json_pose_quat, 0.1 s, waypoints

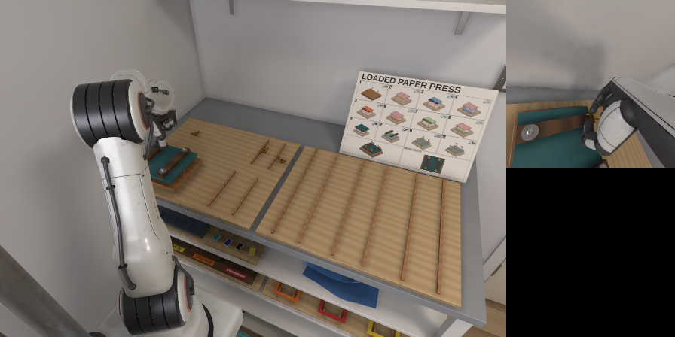R 563 421 80, 2 1 -100, 64 77 2, 9, tips 25 45 154, 25 87 157, 9 63 91, -14 60 81, -31 59 74. Base. Camera -103 -316 742, 66 36 -66, 44 -90 -5
{"arm": {"position": [0.563, 0.421, 0.080], "rotation": [0.007, 0.342, 0.940, 0.008], "gripper": 0.009, "thumb": [0.025, 0.045, 0.154], "index": [0.025, 0.087, 0.157], "middle": [0.009, 0.063, 0.091], "ring": [-0.014, 0.060, 0.081], "little": [-0.031, 0.059, 0.074]}, "base": [0.000, 0.000, 0.000]}

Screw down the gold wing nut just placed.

{"arm": {"rotation": [0.006, 0.343, 0.939, 0.010], "index": [0.025, 0.088, 0.157], "middle": [0.009, 0.063, 0.100], "ring": [-0.014, 0.058, 0.088], "little": [-0.031, 0.057, 0.080]}, "base": [0.000, 0.000, -0.001]}
